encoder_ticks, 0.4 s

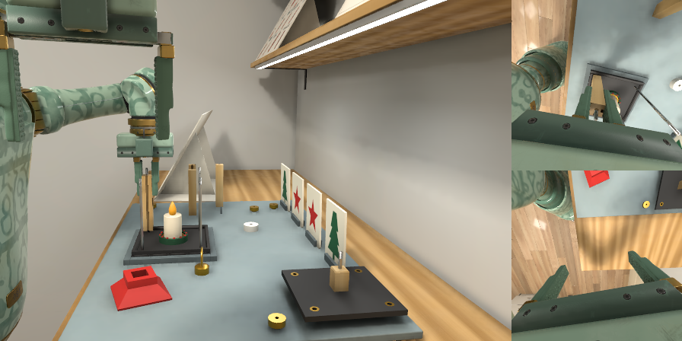R joints 137 65 -88 117 -118 149 -102, 362 -301 292, -1 1 -100, 98 18 -1, 110. L joints 111 52 -89 135 -115 112 -43, 357 185 120, 0 -1 -100, 100 0 0, 19. Torso joints 276. Base. Camera 447 -678 322, 16 97 -18, 99 -16 2
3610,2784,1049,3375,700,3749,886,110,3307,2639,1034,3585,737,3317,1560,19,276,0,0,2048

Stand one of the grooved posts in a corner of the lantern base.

3610,2783,1049,3375,700,3749,886,110,3297,2641,1029,3589,728,3309,1565,0,276,0,0,2048
